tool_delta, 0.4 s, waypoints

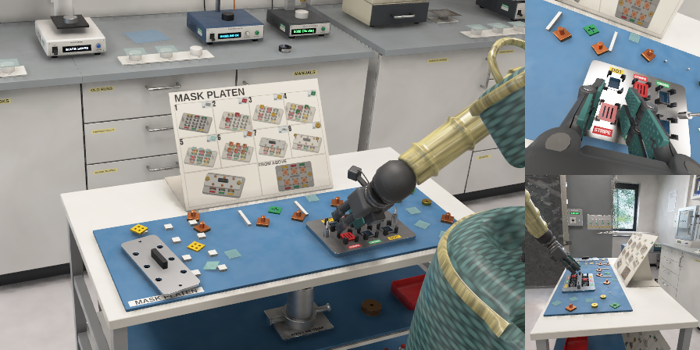R 252 888 1512, -28 76 58, 91 1 42, 35. Camera 963, 3 46 89, 100 -6 0

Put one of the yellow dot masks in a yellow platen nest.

R536438490486500517519
